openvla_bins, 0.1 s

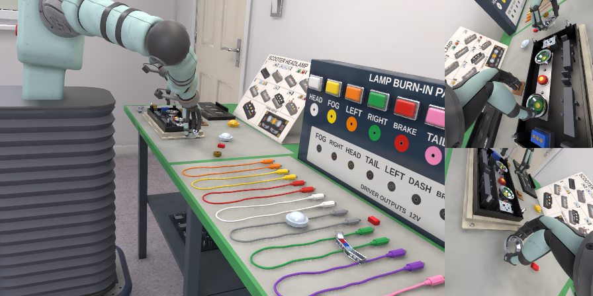R -100 -55 1228, -7 95 32, 38 -27 89, 39, tips 13 12 104, 18 63 105, 3 64 105. L -175 -169 1454, -7 95 31, -92 -19 34, 55, tips 12 -5 105, 18 -73 106, 3 -73 105. Base. Camera 381, 7 -95 -31

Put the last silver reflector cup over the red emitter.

128 120 127 128 128 128 77 128 128 128 128 128 128 128 128 128 147 131 128 128 123 126 177 128 128 128 128 128 128 128 128 128 128 128 128
